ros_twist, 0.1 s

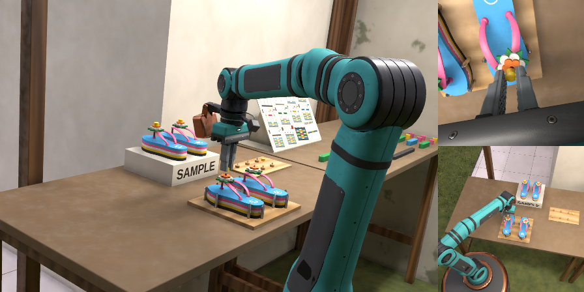R 478 -73 125, 0 0 -100, -33 95 0, 14. Camera -636 732 526, 80 -55 -25, -54 -83 11

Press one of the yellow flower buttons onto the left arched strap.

twist: {linear: {x: -0.002, y: 0.001, z: -0.035}, angular: {x: 0.00, y: 0.00, z: 0.00}}
gripper: {position: 0.000}
